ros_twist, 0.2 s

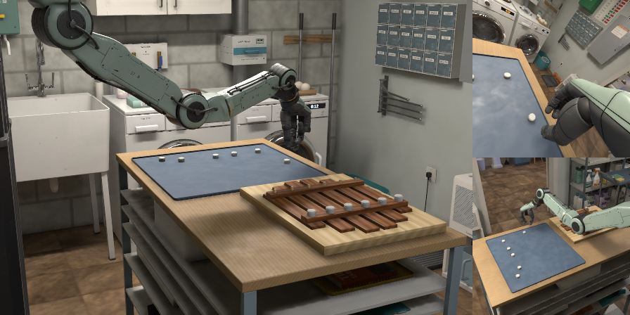R 798 294 90, 1 0 -100, 75 67 1, 25, tips 20 34 149, 30 78 150, 8 78 150, -13 48 80. Base. Camera 27 -1492 568, 30 92 -27, 95 -31 0

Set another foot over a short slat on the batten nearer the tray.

twist: {linear: {x: -0.023, y: 0.121, z: -0.110}, angular: {x: -0.01, y: 0.05, z: 0.18}}
gripper: {position: 0.025}
thumb: {thumb_x: 0.000, thumb_y: 0.000, thumb_z: 0.000}
index: {index_x: 0.000, index_y: 0.000, index_z: 0.000}
middle: {middle_x: 0.000, middle_y: 0.000, middle_z: 0.000}
ring: {ring_x: 0.000, ring_y: 0.000, ring_z: 0.000}
cmd_vel: {linear: {x: 0.000, y: 0.000}, angular: {z: 0.00}}
